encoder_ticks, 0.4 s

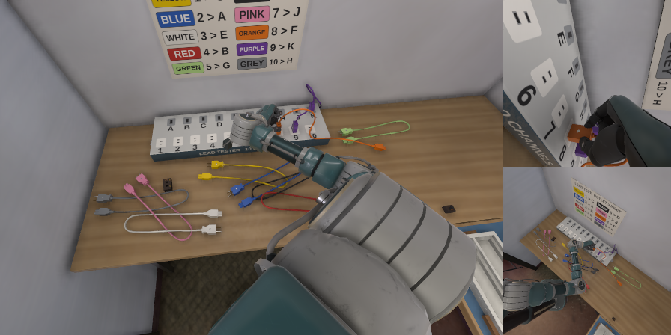R joints 5 42 -12 94 -17 -90 35, 435 -512 76, -38 -60 -70, 80 -60 8, 0, tips 13 40 122, 15 65 126, 7 45 62, -10 43 56, -22 42 51. Torso joints 785. Base. Head -45 57. Camera 100 -51 693, 38 -38 -84, -71 -71 0
2106,2527,1907,3114,1851,1028,2445,0,13,40,122,15,65,126,7,45,62,-10,43,56,-22,42,51,785,0,0,2048,1538,2700

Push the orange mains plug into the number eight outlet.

2121,2527,1907,3106,1860,1023,2432,4,13,37,122,14,70,126,7,45,63,-10,43,55,-21,41,51,785,0,0,2048,1538,2700
